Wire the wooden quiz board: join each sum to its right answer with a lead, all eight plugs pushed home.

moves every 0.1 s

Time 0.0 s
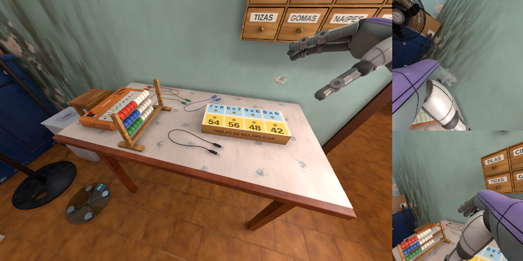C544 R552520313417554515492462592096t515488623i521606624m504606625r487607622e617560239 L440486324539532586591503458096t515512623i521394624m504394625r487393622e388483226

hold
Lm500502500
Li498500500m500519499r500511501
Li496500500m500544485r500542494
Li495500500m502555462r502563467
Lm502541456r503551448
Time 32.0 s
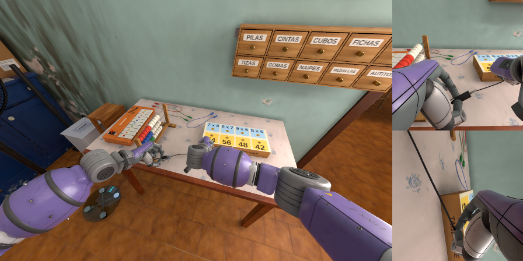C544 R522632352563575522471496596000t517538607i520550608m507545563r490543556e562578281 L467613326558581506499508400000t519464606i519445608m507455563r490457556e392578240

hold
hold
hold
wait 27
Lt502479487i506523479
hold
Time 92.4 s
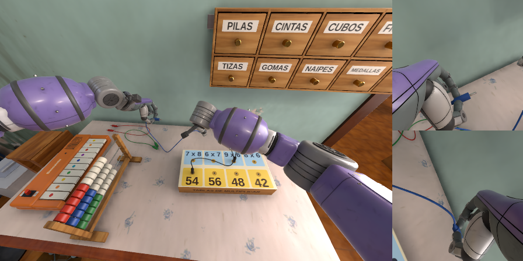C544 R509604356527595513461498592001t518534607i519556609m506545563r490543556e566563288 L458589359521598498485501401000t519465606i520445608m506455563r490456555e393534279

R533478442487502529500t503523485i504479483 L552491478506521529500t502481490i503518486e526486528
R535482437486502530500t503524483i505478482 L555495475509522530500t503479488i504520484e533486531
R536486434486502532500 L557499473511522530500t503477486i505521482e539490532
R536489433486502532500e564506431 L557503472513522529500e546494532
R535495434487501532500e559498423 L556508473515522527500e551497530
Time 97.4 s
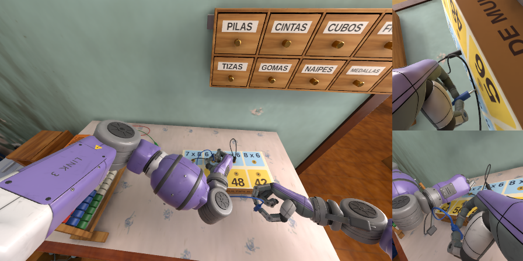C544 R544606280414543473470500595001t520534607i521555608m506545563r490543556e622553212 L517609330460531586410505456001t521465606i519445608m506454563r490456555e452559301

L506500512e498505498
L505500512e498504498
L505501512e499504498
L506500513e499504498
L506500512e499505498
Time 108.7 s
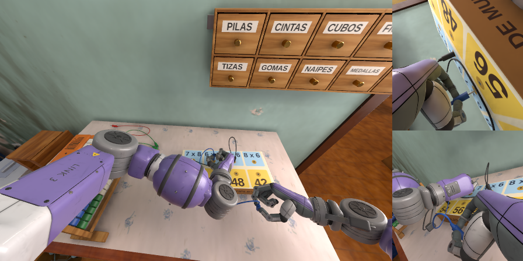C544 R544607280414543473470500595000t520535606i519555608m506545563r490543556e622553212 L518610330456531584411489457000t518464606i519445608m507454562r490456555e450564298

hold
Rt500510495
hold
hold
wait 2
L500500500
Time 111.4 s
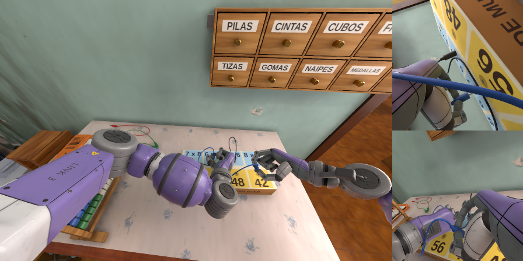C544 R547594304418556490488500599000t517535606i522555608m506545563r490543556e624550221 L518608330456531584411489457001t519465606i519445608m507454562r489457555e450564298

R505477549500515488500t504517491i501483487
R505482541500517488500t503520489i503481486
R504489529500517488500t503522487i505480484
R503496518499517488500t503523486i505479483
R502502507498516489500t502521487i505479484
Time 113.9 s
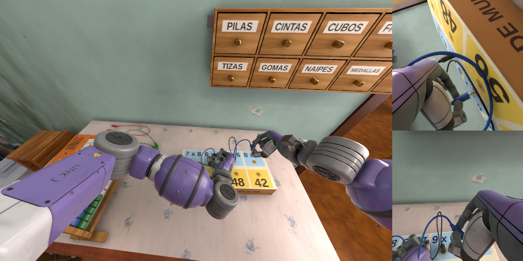C544 R550591322447582521537500593000t520535606i519555608m506545563r490544556e618561234 L519610331456531584411489457001t519465606i519445608m507454562r489457555e451565298

hold
hold
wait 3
L499503498496499496500
L499505498493499493500e493499500
L499506498491499492500t499490495i503513489r500500501
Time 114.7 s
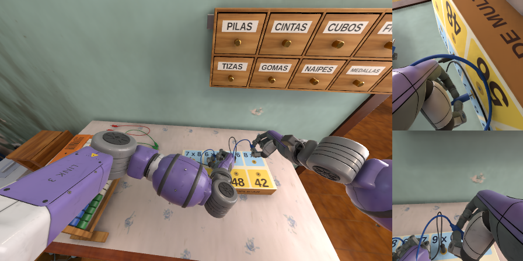C544 R550591322447582521537500593000t520535606i519555608m506545563r490544556e618562234 L519612330457539581410492456001t518466607i519445608m507454562r489457555e450565298

L499506498491499492500t500487494i504515487
Lt501484492i504517486
L499503498497500498500t502480489i504518486
Lt504478486i505519484
Lt504475484i505521482
Lt503481489i504517487
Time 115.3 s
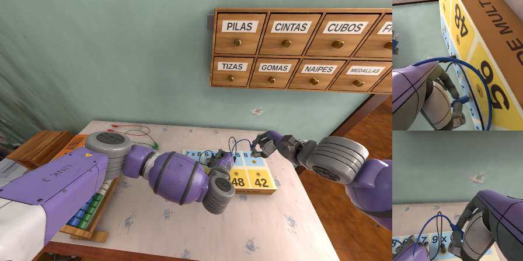C544 R550591322447582521537500593000t520535606i519555608m506545563r490544556e618562234 L519613330459547578410495456002t516467608i519445606m507454562r489457556e447565298

L500501499t501493497i501506496
L500501499500500500500t500501500i500499500
L500500500t500502500
L499500500498500499500t500503500i500498500
L499497501488500492500t500503500i500497500
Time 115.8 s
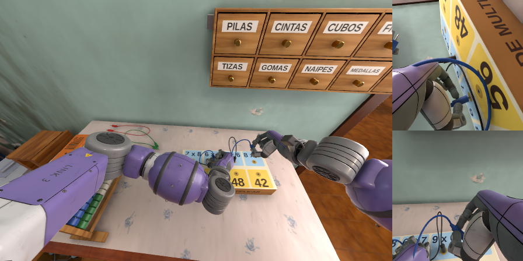C544 R550591322447582521537500593000t520535606i519555608m506545563r490544556e618562234 L519613329460549577410495456004t516469608i519444607m507454562r489457556e446565298

L499495502477501485500t500504500i499494500m500501502r500501501
L498493502472501481500t501501499i499494500m500502506r500501505e465486501
R500500500 L498494501471501481500i499496501m500502507r501503507e466485500
L498494502472501481500t501498499m500501507r501502507e469486498
Rt499510495 L498495502474501482500i500499501m500500506r500501505
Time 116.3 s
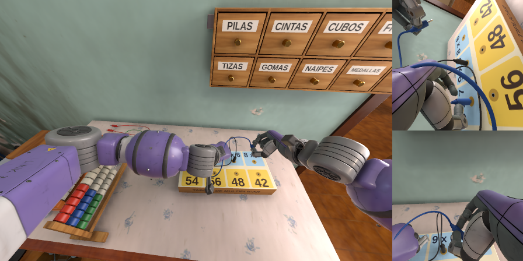C544 R550591322447582521537500593000t520535606i519555608m506545563r490544556e618561234 L519611328482587545409503458008t517471607i518437607m507457570r490460563e431559297

L498495502475501484500r500500503
L498496502477501485500
L499497501480500486500m500500501r500500501
L499498501482500488500
L499499501489500493500
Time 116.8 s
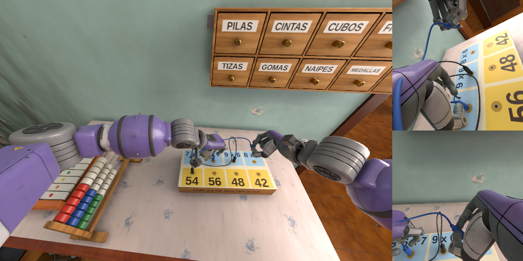C544 R550591322447582521537500593000t519535606i519556608m506545563r490544556e618561234 L519610328507599508411510456008t518470606i518437608m507457574r490460566e422555295

hold
hold
hold
hold
L499501500
L498502501500501500500
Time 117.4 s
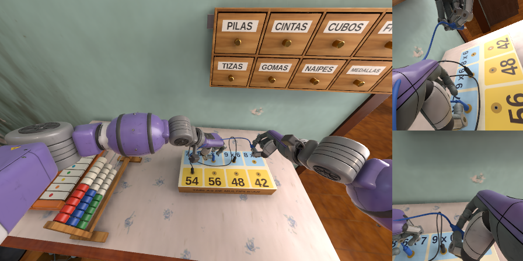C544 R550591322447582521537500593000t519535606i519556608m506545563r490544556e618561234 L519610328509599505411511456008t518470606i518437608m507457574r490460566e421555295

hold
Lm499500501
hold
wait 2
Lt500495500i500505500
L500500501
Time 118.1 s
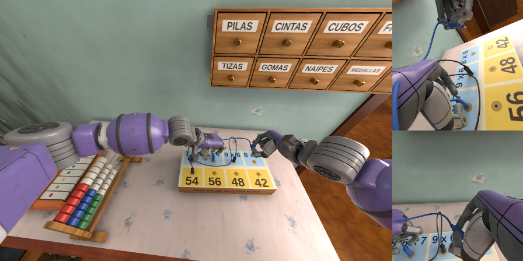C544 R550591322447582521537500593000t519535606i519556608m506545563r490544556e618561234 L518610328510599505410511457007t518469606i518437608m506457574r490460566e421554295

L500500501500499500500i500505500
Lt500498500i501505500
L501501499i501505500
L502503499t500499500i501506500
L502506499t500498500i500506499
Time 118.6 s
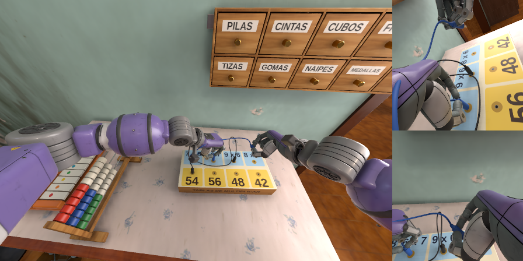C544 R550591322447582521537500593000t519535606i519556608m506545563r490544556e618561234 L519611328510599505411511456000t518464606i519445608m506457574r490460566e421555295

L501508499t500497500i500505499
L500510499t500499499i500503498
L499512500t501495497i502507496m501499498r500500498
L499510500t501491495i502511494m501500497r500500497
Lt501490495i502511494m500500497
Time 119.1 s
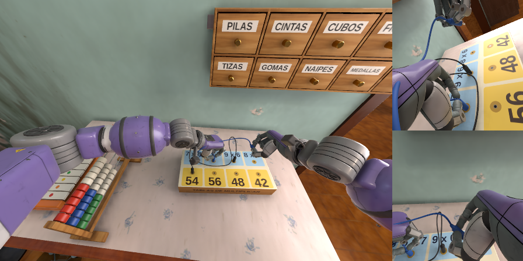C544 R550591322447582521537500593000t519535606i519556608m506545563r490544556e618561234 L519613329510599505411511456000t518464605i520446608m506456572r490460564e422556295

Lm500500497r500500497
Lm500500497r500500497
Lm500500497
Lm500500497r500500497
hold
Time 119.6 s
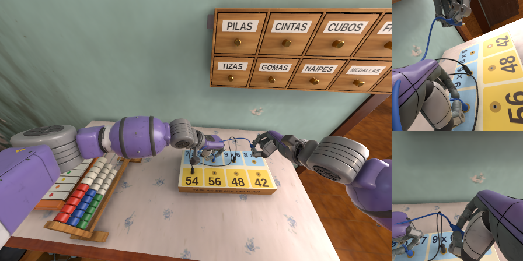C544 R550591322447582521537500593000t519535606i519556608m506545563r490544556e618561234 L519613328510599505411511456000t517464605i519446608m506456568r490460560e422556295

L499506500t502492497i502508496
L500504500t501498499i500500498m500500502r500500503
L500502500500500500500t500505501i498491500m500500506r500501506
L500500500t500508502i497489500m500500506
L500496500t500509503i498489501m500500503r500500504
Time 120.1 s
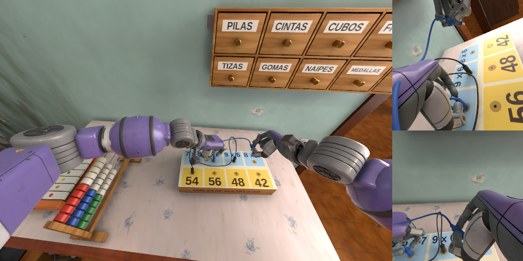C544 R550591322447582521537500593000t519535606i519556608m506545563r490544556e618561234 L519613328510599505411511456005t517468606i518439607m506457571r490460564e422556295

L500490500t500505501i499495500m500500504
L500483500t500501500m500500504e500488504
L500476500
R502493499500499501500 L502470500504502502500m499500500
R504483497501496502500 L506465499510506506500m500500499
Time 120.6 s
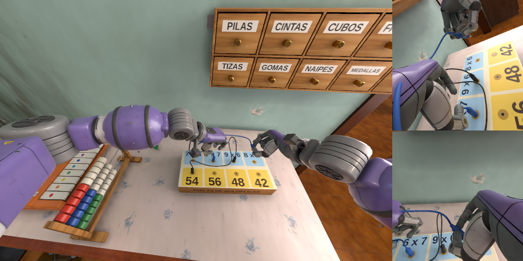C544 R551589322446582520536501593000t519535606i519556608m506545563r490544556e619561234 L520601328508599509410511458011t517472607i517434607m506457575r490460566e421551296

R507480495502494504500 L510463498515510509500m500500499
R509485493502492506500 L512467498519513510500
R510495492502491506500 L513475497522514509500
R510502492502491506500 L513481497524515509500e514483508
R510511491501491507500 L514489497525516508500
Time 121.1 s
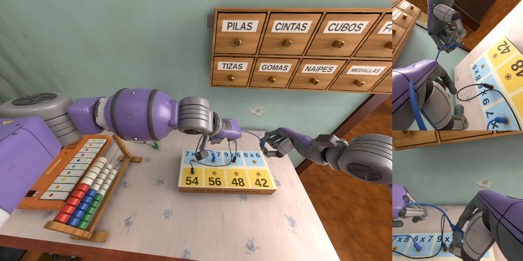C544 R555585318436575514522500598000t519535606i519556608m506545563r490544556e624548226 L526586329499589545401506485011t517472607i517434607m506457574r490460566e427541301

R511519491501491507500 L514495498526516506500
R512527492501491507500t499510495i503488492 L513506498525516504500
R511534492501491507500t499511495i503487491 L511515498524516502500
R509541494501492506500 L509525499522514501500
R507548495501494505500t500514493i504485489 L506535499520513500500
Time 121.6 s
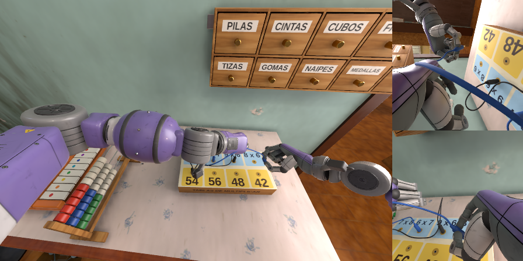C544 R560602314426567505507500600000t517535606i519556608m506545563r490544556e625546223 L532592329511562577401501514011t517472607i517434607m506457574r490460566e430547301

R505539496501496504500t501516491i504483487 L504531499514509499500
R502518498t502518490i505481486 L501515499506504499500
R500503499500499500500t502520488i505480483
Rt501516492i504483487m500501499r500500499
Rt501511495i503487490
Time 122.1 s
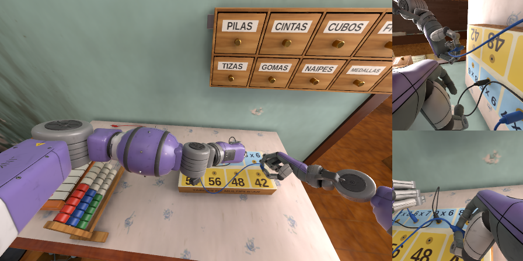C544 R561609313424565503504500600000t517535606i519556608m506545562r490544555e623554222 L533598329516555582402500520011t517472607i517434607m506457574r490460566e429555298

Rt501509496i503488492 L500500500500500500500
hold
hold
hold
R499501501500500506500
R498502501499500512500
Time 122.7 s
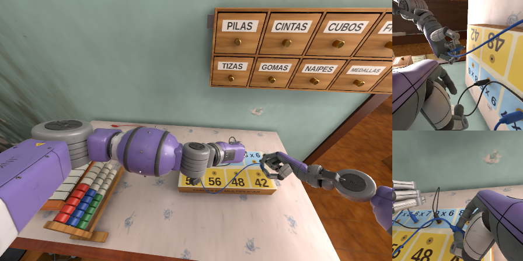C544 R560609313422563503504500600001t517535606i519555608m506546562r490544555e622555222 L533598329517555582402500520011t517472607i517434607m506457574r490460566e429555298

R498503500499500515500
R498502500500500515500
R498503500500500515500
R498502500500500515500
R498502500500500516500
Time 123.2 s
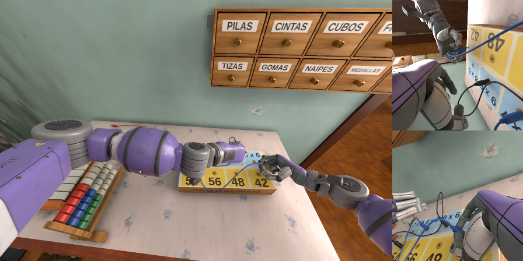C544 R559609313408539502504502600001t517535606i519555608m506546562r490544555e616569218 L533598329517555582402500520011t517472607i517434607m506457574r490460566e429555298

R498502500499500515500e486520499
R499502500499500509500
R500501501500500503500
hold
hold
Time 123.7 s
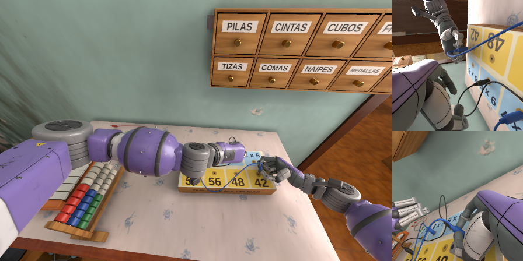C544 R558610313403526502503503600001t517535606i519555608m506546562r490544555e611576218 L533598329516555582402500520011t517472607i517434607m506457574r490460566e429555298

hold
R499502499
R499504499
R500505500
R500505500
R500505500
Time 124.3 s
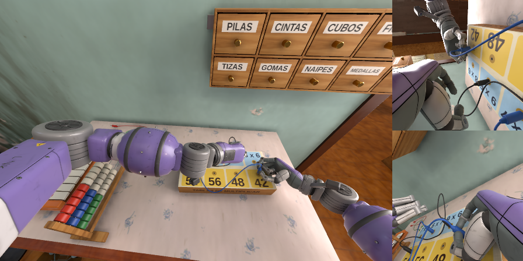C544 R558612313403526502503503600001t517535606i519555608m506546562r490544555e611577218 L533598329516555582402500520011t517472607i517434607m506457574r490460566e429555298

hold
Rt502512495i503486490m500499501r500499501
Rt503514493i504484488
Rt502517492i504482486r500500501
Rt503520489i505480483
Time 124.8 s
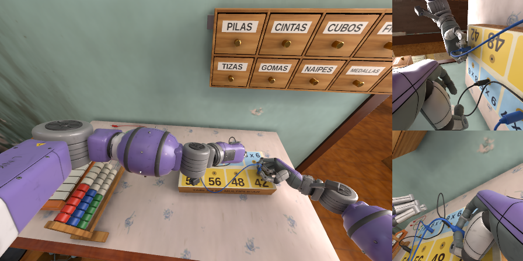C544 R558612313404526502503503600000t517535606i519555608m506545563r490543555e610577218 L533598329516555582402500520011t517472607i517434607m506457574r490460566e429555298

R500500500t503522487i505478481
R500498500500500500500
R500496500
R500495500t503518490i505481484
R500496500500500500500t502514494i503484488m500501498r500501499
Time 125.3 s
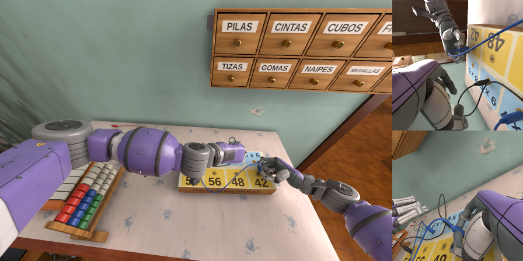C544 R558610313404527502503503600000t517535606i519555608m506545563r490543556e611576218 L533598329516555582402500520011t517472607i517434607m506457574r490460566e429555298

Rt501509496i502488491
Rm500501499r500500499
Ri502488491m500500501
hold
hold
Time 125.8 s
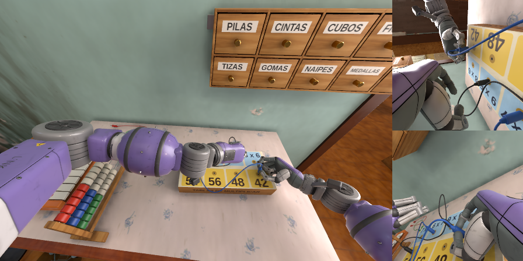C544 R558610313404527502503503600001t517535606i519555608m506546562r490544555e611576218 L533598329516555582402500520011t517472607i517434607m506457574r490460566e429555298

R500501500496500498500
R500501500493500496500
R501500500491500495500
R501500500491500496500
R501500500494500497500
